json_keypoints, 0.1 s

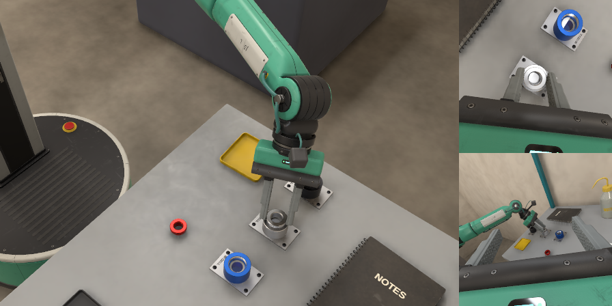R 569 -324 318, 74 67 -7, 64 -73 -22, 110. L 850 1 47, 20 -45 -87, -92 -40 0, 35. Camera 1087 -478 845, -37 51 -77, 78 62 4
{"right": {"points": [480.5, -404.5, 326.8, 527.5, -276.6, 332.8, 611.0, -371.9, 303.8]}, "left": {"points": [825.8, 54.4, 151.4, 824.5, -10.2, 46.6, 874.9, 11.8, 46.9]}}

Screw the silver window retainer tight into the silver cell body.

{"right": {"points": [480.6, -404.2, 326.9, 527.7, -276.2, 332.8, 611.2, -371.7, 304.0]}, "left": {"points": [824.2, 53.4, 151.1, 827.8, -9.8, 46.2, 872.2, 11.4, 46.5]}}
